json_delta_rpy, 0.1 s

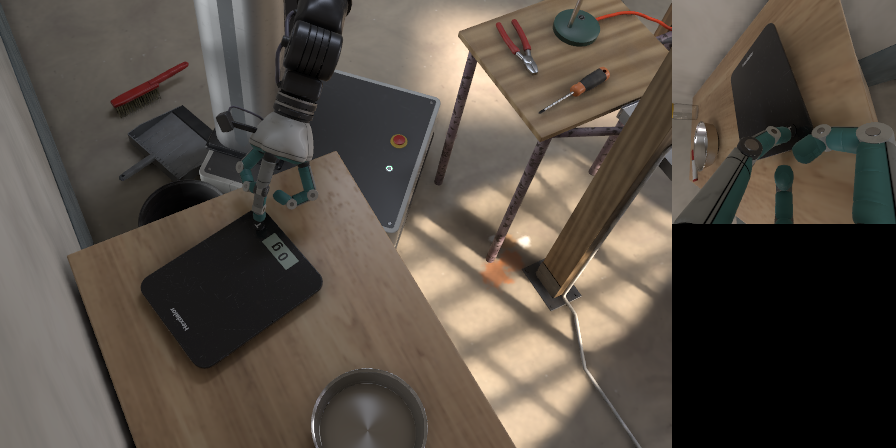R 122 -698 42, -7 -75 -66, 6 65 -75, 9, tips 0 1 146, 16 9 109, -16 9 109. Camera 377 -1217 1000, -13 48 -86, 95 32 3

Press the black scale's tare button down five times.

{"arm": {"position": {"x": -0.5, "y": 0.0, "z": -4.0}, "rotation": {"roll": 1.2, "pitch": 0.0, "yaw": 0.0}}}
